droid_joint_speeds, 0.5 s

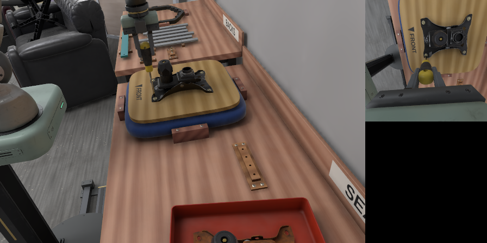R joints -39 18 -21 115 8 48 103, 450 159 263, 0 0 -100, 100 1 0, 31. Torso joints 557. Base. Camera 492 -770 624, 4 81 -58, 99 -13 -11

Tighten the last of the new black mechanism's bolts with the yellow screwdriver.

[0.37, -0.02, 0.43, 0.00, -0.17, -0.02, -2.08, 0.80, 0.000, 0.000, 0.000, 0.000]
